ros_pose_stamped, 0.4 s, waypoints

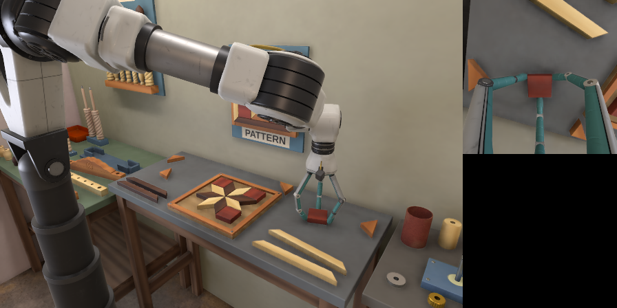R 512 -478 17, 0 0 -100, 15 99 0, 61, tips 0 -38 200, 32 19 199, -32 18 199. Base. Camera -253 -787 563, 71 58 -40, 62 -78 -4
pose: {position: {x: 0.5117, y: -0.4783, z: 0.0168}, orientation: {x: 0.078, y: 0.997, z: -0.001, w: 0.000}}
gripper: {position: 0.0614}
thumb: {thumb_x: 0.0000, thumb_y: -0.0379, thumb_z: 0.2000}
index: {index_x: 0.0315, index_y: 0.0187, index_z: 0.1994}
middle: {middle_x: -0.0318, middle_y: 0.0183, middle_z: 0.1993}
base: {forward: 0.0000, left: 0.0000, turn_left: 0.000}

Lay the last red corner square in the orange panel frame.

pose: {position: {x: 0.5105, y: -0.4767, z: 0.0268}, orientation: {x: 0.082, y: 0.997, z: -0.001, w: 0.001}}
gripper: {position: 0.0445}
thumb: {thumb_x: 0.0000, thumb_y: -0.0300, thumb_z: 0.1983}
index: {index_x: 0.0243, index_y: 0.0128, index_z: 0.1983}
middle: {middle_x: -0.0263, middle_y: 0.0149, middle_z: 0.1980}
base: {forward: 0.0000, left: -0.0004, turn_left: 0.000}
